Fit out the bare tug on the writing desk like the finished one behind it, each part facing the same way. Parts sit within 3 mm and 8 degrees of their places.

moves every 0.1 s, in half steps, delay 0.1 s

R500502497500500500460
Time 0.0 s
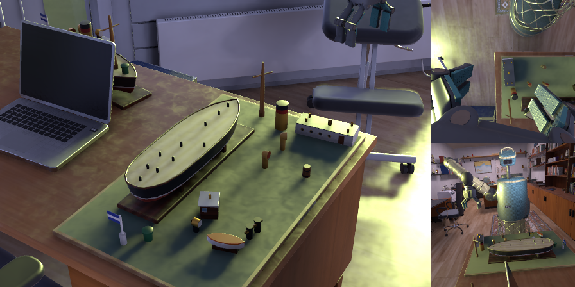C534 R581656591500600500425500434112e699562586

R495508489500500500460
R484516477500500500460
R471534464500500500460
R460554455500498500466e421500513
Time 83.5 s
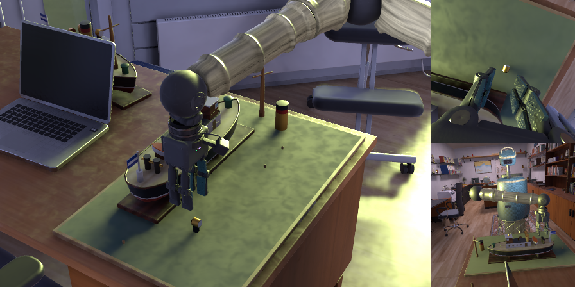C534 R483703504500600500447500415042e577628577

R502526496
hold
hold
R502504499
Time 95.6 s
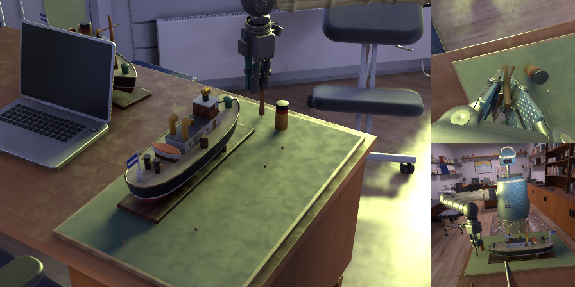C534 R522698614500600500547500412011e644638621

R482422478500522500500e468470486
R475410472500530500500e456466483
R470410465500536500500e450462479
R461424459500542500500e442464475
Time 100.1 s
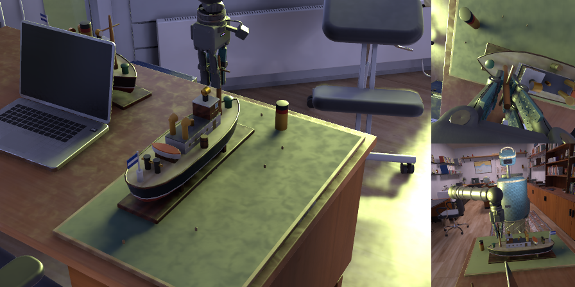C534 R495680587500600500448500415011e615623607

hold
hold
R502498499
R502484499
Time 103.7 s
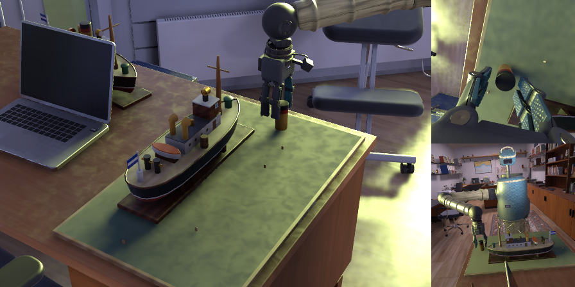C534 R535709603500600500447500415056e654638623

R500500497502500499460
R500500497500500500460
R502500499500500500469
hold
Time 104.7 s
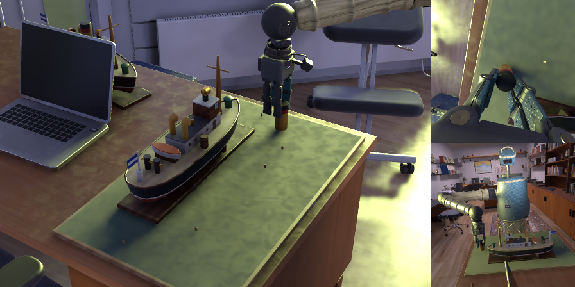C534 R535709603500600500447500415030e654636623

R484428485e477476492
R470414475e458466486
R459404468500500500500e448462483
R457402464e447464481
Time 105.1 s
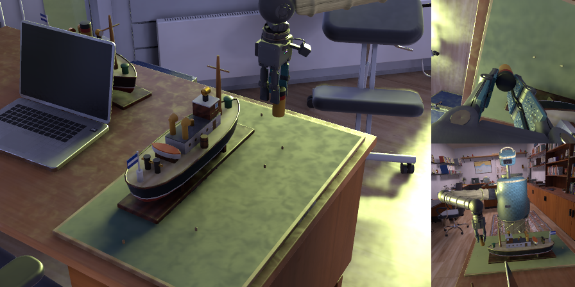C534 R530693599500600500447500415030e648629621

R458404466e445460478
R459406468e445460475
R458404466e444462474
R458404466e445460471
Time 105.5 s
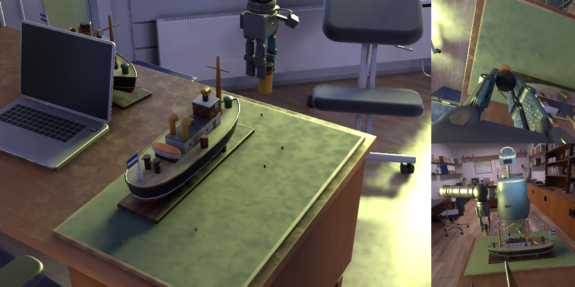C534 R522674593500600500447500415030e641621617

R458410466e443462469
R457420464e442468468
R447432457e430474462
R437442450e421478456
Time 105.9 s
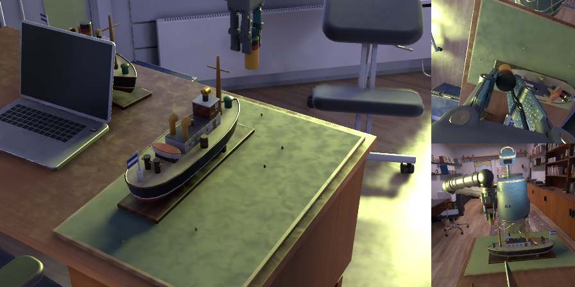C534 R513655586500600500447500415030e631611611

R437464450e422488457
R442484453e429498463
R443518455e429516467
R438546451e428530468
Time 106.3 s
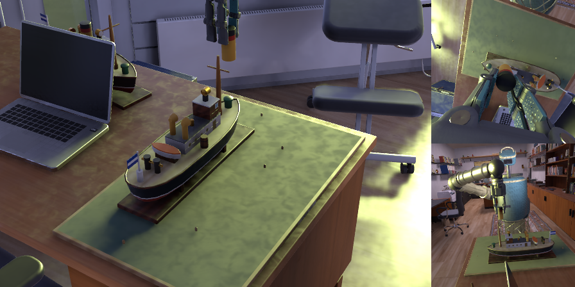C534 R498646575501600500447500415030e613606600

R434566449e425540468
R436572450e428546468
R451584459e441550476
R465590471e455554486
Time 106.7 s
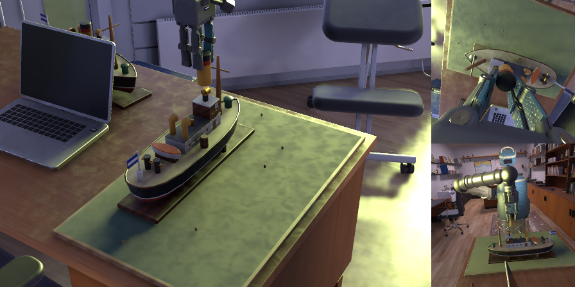C534 R484660565501600500447500415030e600613594

R480578482e471548494
R491554491e482538498
R499528496
hold
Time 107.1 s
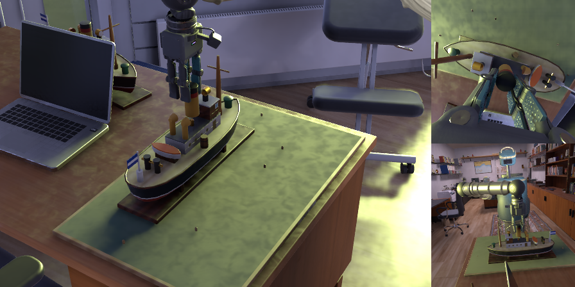C534 R479675562500600500447500415030e597619594

hold
hold
hold
R500504500
R498508501
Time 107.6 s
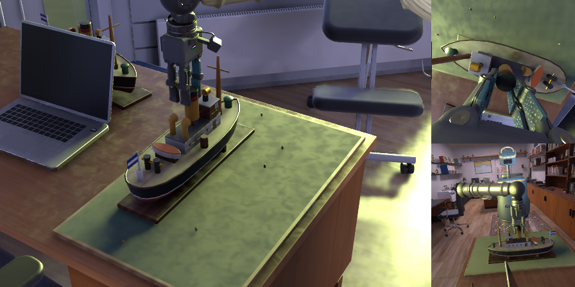C534 R479675562500600500447500415030e597619594

R499510498
R500510497
R502510496
R502510499
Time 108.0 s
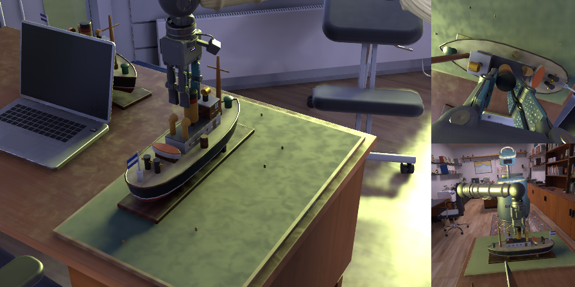C534 R479677562500600500447500415030e596620594

R502512499
R502512499
R502512499
R502510499
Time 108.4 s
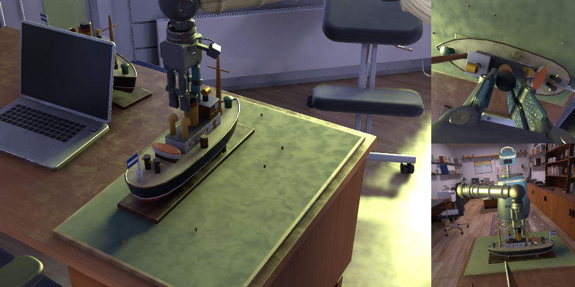C534 R479680562500600500447500415030e596621594

R502510499e492522499
R502508499
hold
hold
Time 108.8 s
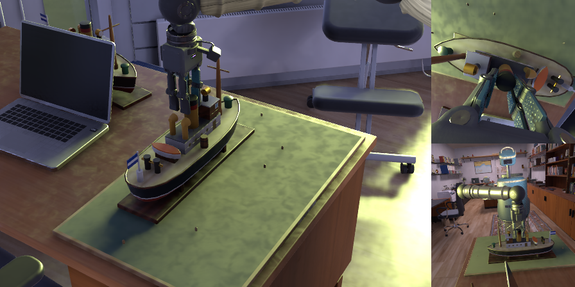C534 R479681562500600500447500415030e596622594

R502500499
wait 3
R502502499500500500516
hold
hold
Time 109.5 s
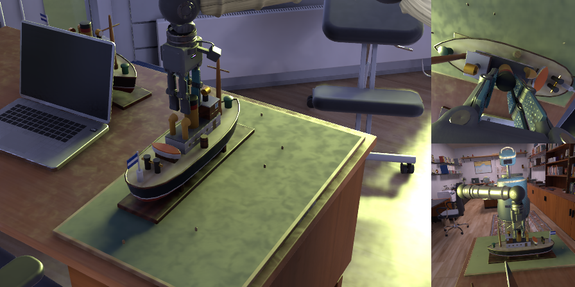C534 R479681562500600500447500415035e596622594

R500500497
R500492497
R500476497
R505452496500504500500e494488492
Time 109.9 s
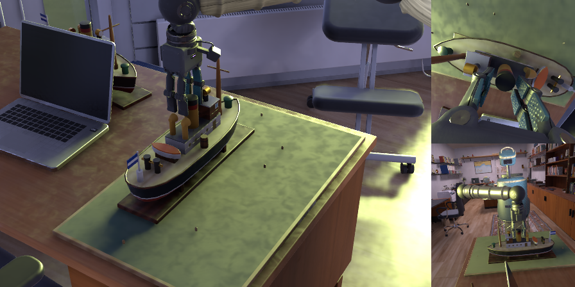C534 R479680562500600500447500415047e596621594

R508424494500512500500e497476490
R512410489501524502540e501464487
R518414484501544502540e506458488
R526428481500560500540e510460490
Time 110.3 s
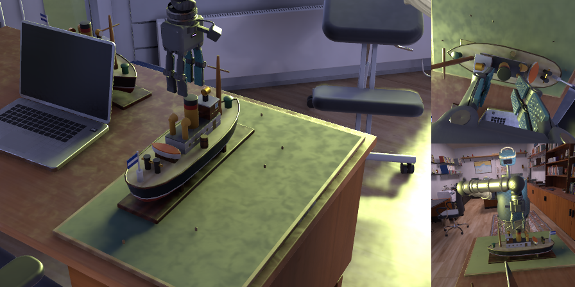C534 R480666561500600500439500421048e598614593

R529436482500566500540e511462492
R528446480500562500525e510468493
R522464482500548500500e506480495
R513484488499532498500
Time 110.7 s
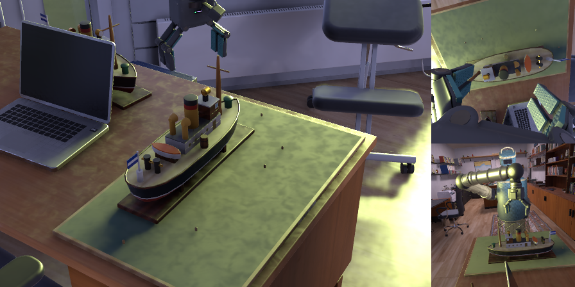C534 R486650557499600501408500460112e603602591

R506496495499516498500
hold
hold
hold
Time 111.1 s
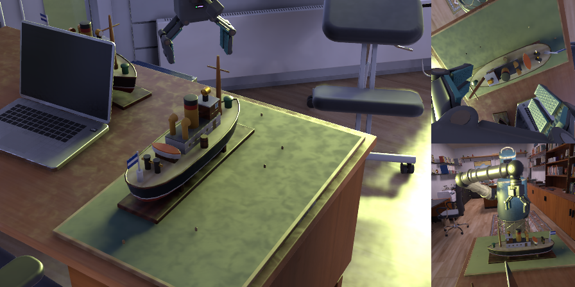C534 R487649556500600500405500470112e603601591

hold
hold
hold
hold
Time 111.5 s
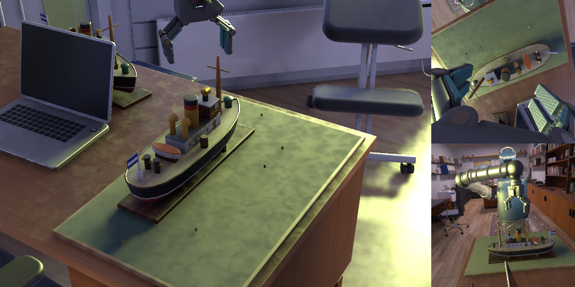C534 R487649556500600500405500470112e603601591

hold
hold
hold
hold
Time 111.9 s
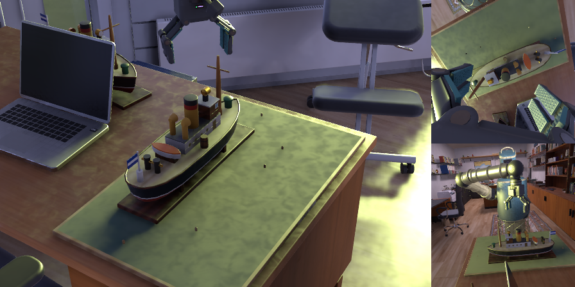C534 R487649556500600500405500470112e603601591

done
